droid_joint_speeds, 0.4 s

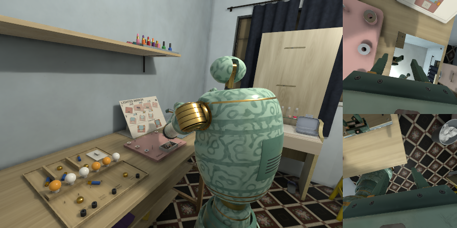R joints 75 60 -51 117 138 -140 85, 460 -308 144, 1 0 -100, 34 -94 1, 61. L joints 66 -13 -45 66 53 -118 108, 622 -55 58, 40 -1 -92, 34 -93 16, 63. Torso joints 230. Base. Camera -353 656 500, 79 -56 -26, -57 -82 5

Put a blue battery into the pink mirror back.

[0.00, 0.00, 0.00, 0.00, 0.00, 0.00, 0.00, 0.45, 0.01, 0.00, 0.03, 0.03, 0.03, -0.07, 0.04, 0.43, 0.000, 0.000, 0.000, 0.000]
